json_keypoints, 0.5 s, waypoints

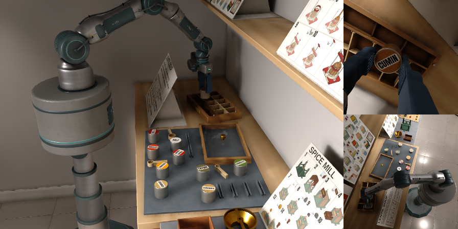R 644 285 113, -1 -1 -100, -41 91 -1, 49. Base. Camera 327 -1530 847, 7 90 -43, 99 -10 -4
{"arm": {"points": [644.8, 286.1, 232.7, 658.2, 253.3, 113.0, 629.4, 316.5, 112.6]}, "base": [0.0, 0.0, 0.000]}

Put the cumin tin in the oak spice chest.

{"arm": {"points": [654.9, 384.8, 231.2, 667.4, 358.2, 111.1, 640.9, 411.5, 111.3]}, "base": [0.0, 0.1, 0.000]}
